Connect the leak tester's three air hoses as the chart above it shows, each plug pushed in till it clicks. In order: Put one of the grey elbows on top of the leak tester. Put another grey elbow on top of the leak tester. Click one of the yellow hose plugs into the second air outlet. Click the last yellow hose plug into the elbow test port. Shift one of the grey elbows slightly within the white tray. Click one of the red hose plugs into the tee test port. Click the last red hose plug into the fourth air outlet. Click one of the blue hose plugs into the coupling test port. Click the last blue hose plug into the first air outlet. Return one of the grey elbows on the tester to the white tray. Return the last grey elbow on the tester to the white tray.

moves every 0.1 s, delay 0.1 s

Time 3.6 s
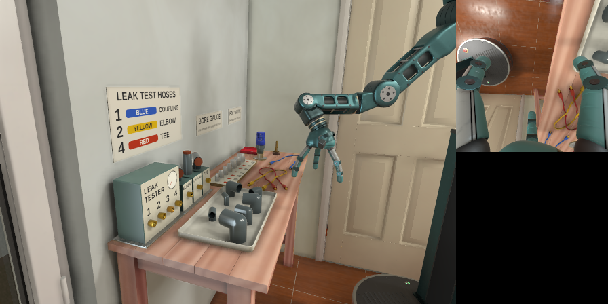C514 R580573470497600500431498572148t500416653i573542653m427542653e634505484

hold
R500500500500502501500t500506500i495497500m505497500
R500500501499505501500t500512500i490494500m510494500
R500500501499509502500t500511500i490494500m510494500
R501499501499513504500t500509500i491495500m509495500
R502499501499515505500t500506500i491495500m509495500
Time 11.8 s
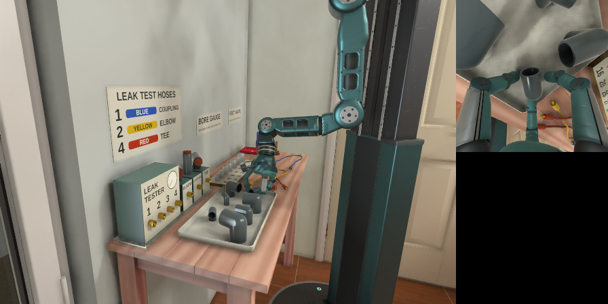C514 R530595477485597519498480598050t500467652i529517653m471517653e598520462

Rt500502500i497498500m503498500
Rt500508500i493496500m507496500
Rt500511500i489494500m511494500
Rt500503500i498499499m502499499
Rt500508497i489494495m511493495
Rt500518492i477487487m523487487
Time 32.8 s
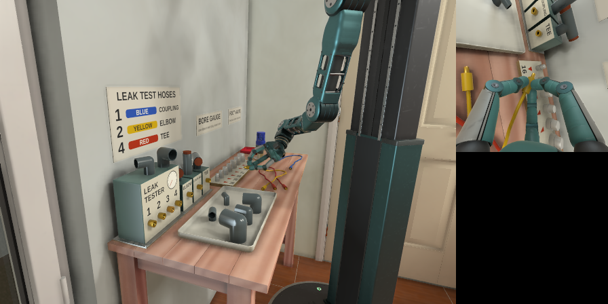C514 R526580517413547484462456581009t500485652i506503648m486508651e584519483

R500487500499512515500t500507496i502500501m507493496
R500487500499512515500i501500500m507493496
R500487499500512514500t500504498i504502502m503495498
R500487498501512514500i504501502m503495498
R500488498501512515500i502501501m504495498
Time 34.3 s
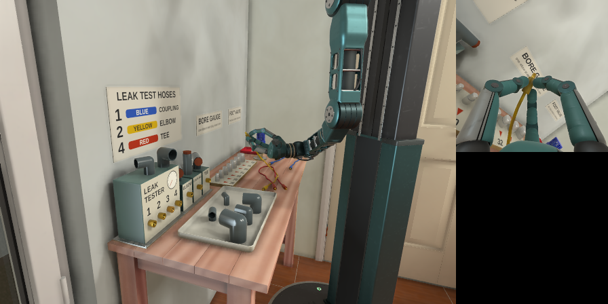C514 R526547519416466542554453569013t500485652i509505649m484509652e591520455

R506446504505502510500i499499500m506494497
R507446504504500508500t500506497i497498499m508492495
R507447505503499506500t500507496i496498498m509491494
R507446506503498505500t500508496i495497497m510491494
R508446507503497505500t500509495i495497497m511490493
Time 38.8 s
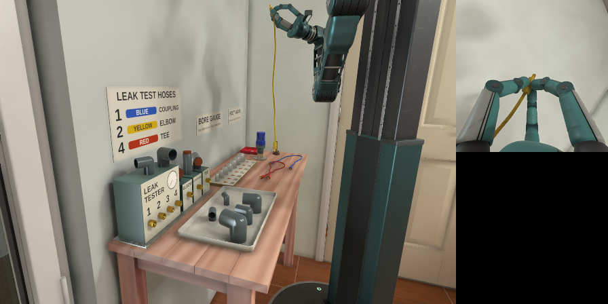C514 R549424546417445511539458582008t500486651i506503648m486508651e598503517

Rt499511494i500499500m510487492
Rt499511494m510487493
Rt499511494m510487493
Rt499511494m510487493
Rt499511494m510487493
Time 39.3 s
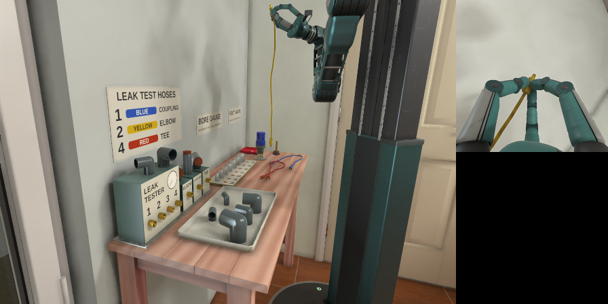C514 R549424546417445511539458582008t500486651i506503648m486508651e598503517

Rt499511494m510487493
Rt499511494m510487493
Rt499511494i501500500m510487493
Rt499511494m510487493
Rt499511494i500499500m510487493
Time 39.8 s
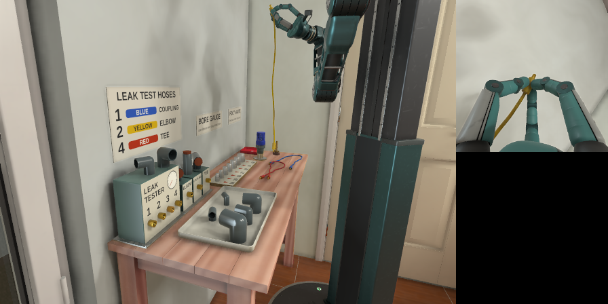C514 R549424546417445511539458582009t500486651i506504648m486508651e598503517

Rt499511495m511487493
Rt499510495m511487493
Rm511487493
Rt499511494m511487492
Rt499511494m511487492
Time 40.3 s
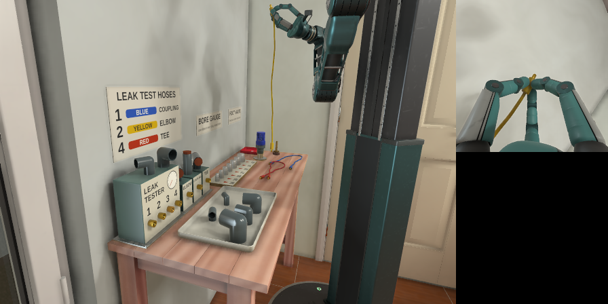C514 R549424546417445511539458582009t500486651i507504648m485508651e598503517

Rt499511494m511487492
Rt499511494m511487492
Rt499511495m511487493
Rt499510495m511487493
Rt499510495m511487493
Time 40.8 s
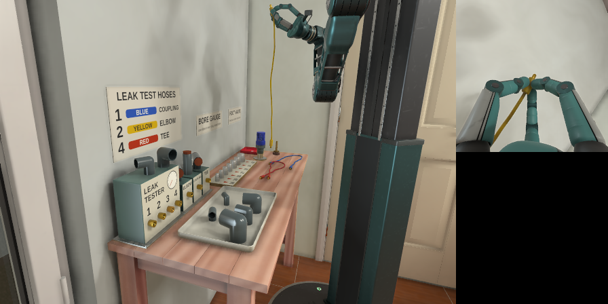C514 R549424546417445511539458582009t500486651i507504648m485508651e598503517

Rt499511494m511487492
Rt499511494m511487492
Rt499511494m511487492
Rt499510494m510487492
Rt499510495m510487493
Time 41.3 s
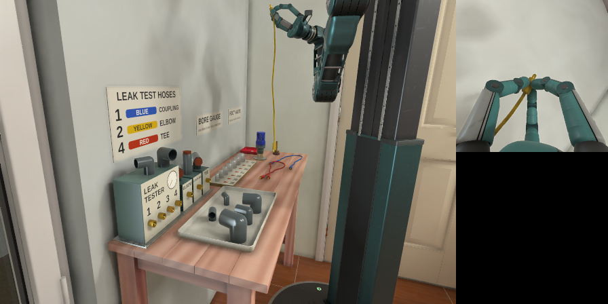C514 R549424546417445511539458582009t500486651i507504648m485508651e598503517

Rt499510495m510487493
Rt499511494m510487493
Rt499511494m510487493
Rt499511494m510487493
Rt499511494i499499499m510487493
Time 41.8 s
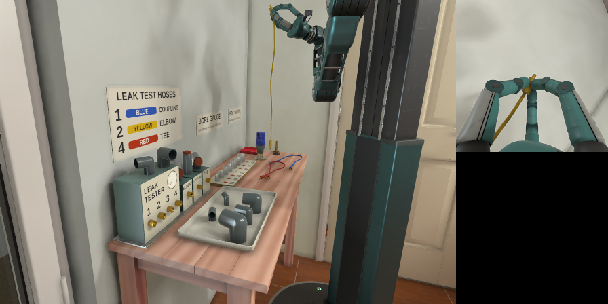C514 R549424546417445511539458582009t500486651i507504648m485508651e598503517

Rt499511494m510487493
Rt499511494m510487493
Rt499510495m510487493
Rt499510495m510487493
Rt499510495m510487493
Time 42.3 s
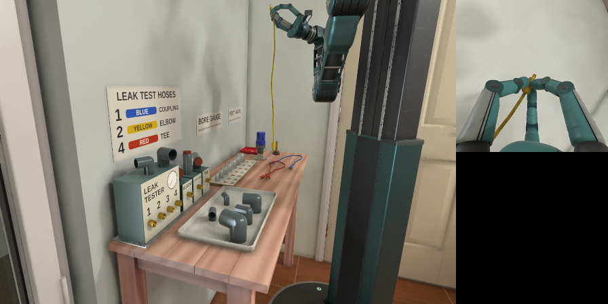C514 R549424546417445511539458582009t500486651i507504648m485508651e598503517

Rt499511494m510487493
Rt499511494m510487493
Rt499511494m510487493
Rt499510495m510487493
Rt499510495m510487493
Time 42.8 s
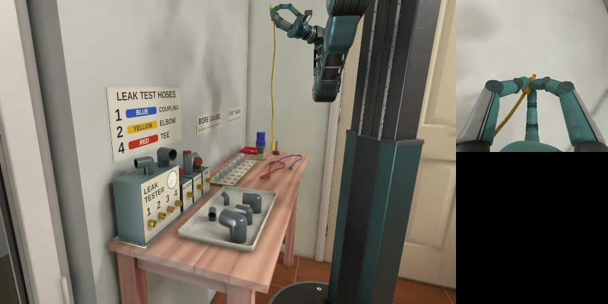C514 R549424546417445511539458582009t500486651i507504648m485508651e598503517

Rt499511494m510487493
Rt499511494m510487493
Rt499511494m510487493
Rt499510495m510487493
Rt499510495m510487493
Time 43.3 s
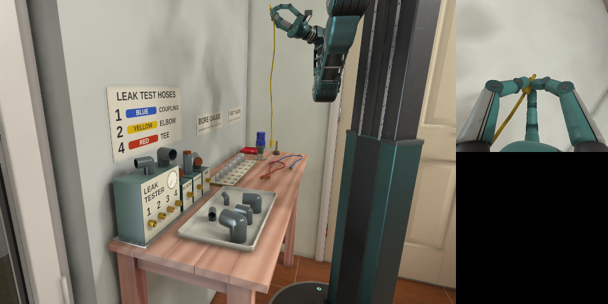C514 R549424546417445511539458582009t500486651i507504648m485508651e598503517

Rt499511494m510487493
Rt499511494m510487493
Rt499511494m510487493
Rt499510495m510487493
Rt499510495m510487493
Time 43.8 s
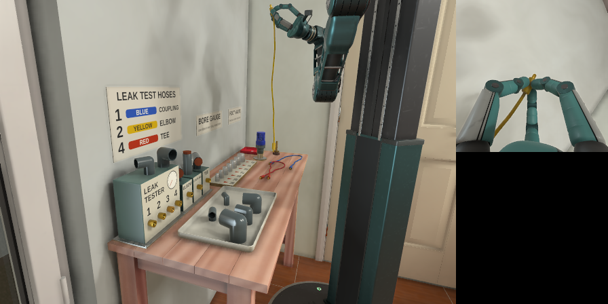C514 R549424546417445511539458582009t500486651i507504648m485508651e598503517

Rt499510495m510487493
Rt499511494m510487493
Rt499511494m510487493
Rt499511494m510487493
Rt499510495m510487493
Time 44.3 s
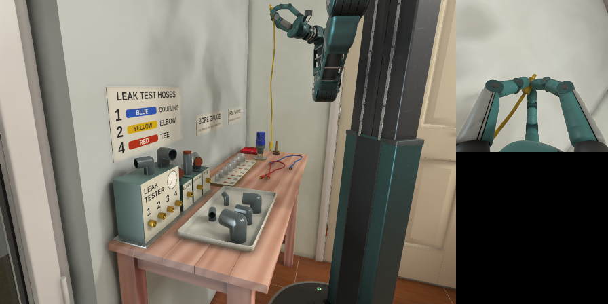C514 R549424546417445511539458582009t500486651i507504648m485508651e598503517

Rt499510495m510487493
Rt499511494m510487493
Rt499511494m510487493
Rt499511494m510487493
Rt499510495m510487493
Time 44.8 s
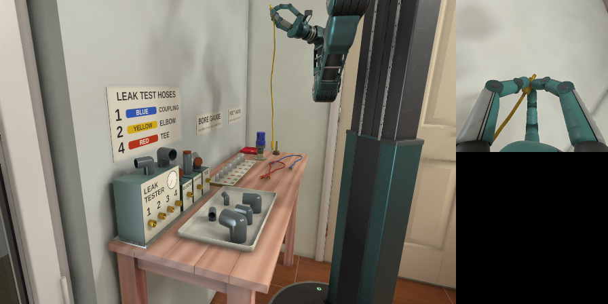C514 R549424546417445511539458582009t500486651i507504648m485508651e598503517

Rt499510495m510487493
Rt499510495m510487493
Rt499511494m510487493
Rt499511494m510487493
Rt499511494m510487493
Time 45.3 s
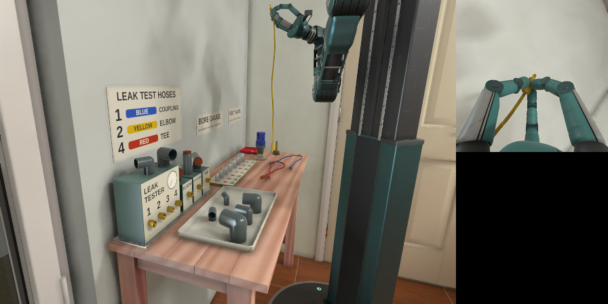C514 R549424546417445511539458582009t500486651i507504648m485508651e598503517

Rt499510495m510487493
Rt499510495m510487493
Rt499510495m510487493
Rt499511494m510487493
Rt499511494m510487493
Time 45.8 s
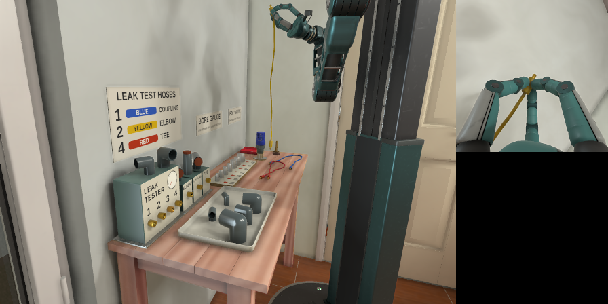C514 R549424546417445511539458582009t500486651i507504648m485508651e598503517

Rt499511494i498499499m510487493
Rt499510495m510487494
Rt499510495m510487494
Rt499511495m511487493
Rt499511494m511487492
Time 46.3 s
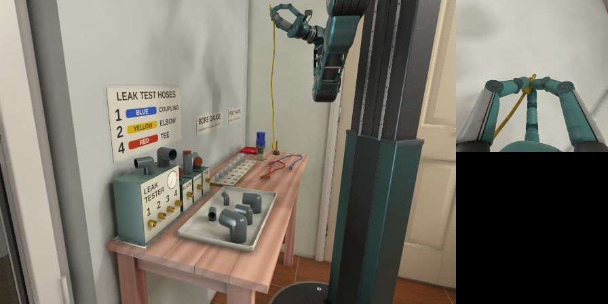C514 R549424546417445511539458582009t500486651i506504648m485508652e598503517

Rt499511494m511487492
Rt499511494m511487492
Rt499510495m510487493
Rt499510495m510487493
Rt499510495m510487493
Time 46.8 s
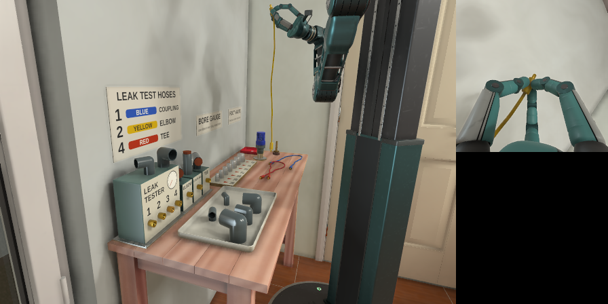C514 R549424546417445511539458582009t500486651i506504648m485508651e598503517

Rt499511494m511487492
Rt499511494m511487492
Rt499510495m510487493
Rt499510495m510487493
Rt499510494m510487493
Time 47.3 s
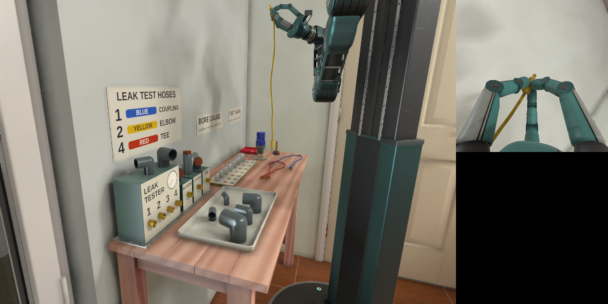C514 R549424546417445511539458582009t500486651i506504648m485508651e598503517

Rt499511494m511487492
Rt499511494m511487492
Rt499510495m510487493
Rt499510495m510487493
Rt499510495m510487493
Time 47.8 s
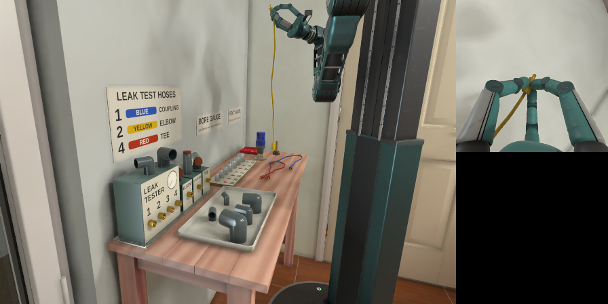C514 R549424546417445511539458582009t500486651i506504648m485508651e598503517

Rt499511494m511487492
Rt499511494m511487492
Rt499511495m511487493
Rt499510495m510487493
Rt499510495m510487493
